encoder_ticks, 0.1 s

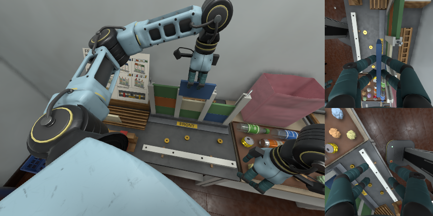R joints 92 48 -92 131 -89 89 82, 346 -126 238, 0 0 -100, -100 0 0, 42, tips 18 -29 131, 19 29 131, -19 29 131, -19 -29 131. L joints 97 45 -76 102 -81 108 88, 458 181 361, -1 1 -100, 87 50 -1, 5, tips 19 10 130, 19 -11 130, -19 -11 130, -19 11 130. Torso joints 750. Base. Head 41 52. Camera 111 48 663, 46 40 -79, 65 -76 0
3095,2597,1004,3534,1030,3063,2982,42,18,-29,131,19,29,131,-19,29,131,-19,-29,131,3147,2561,1181,3203,1125,3275,3050,5,19,10,130,19,-11,130,-19,-11,130,-19,11,130,750,0,0,2048,2509,2643

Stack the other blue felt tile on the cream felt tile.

3096,2597,1005,3533,1032,3063,2981,42,18,-29,131,19,29,131,-19,29,131,-19,-30,131,3201,2527,1103,3093,1127,3233,2973,0,19,4,127,19,0,125,-19,0,125,-19,0,125,749,0,0,2048,2509,2643
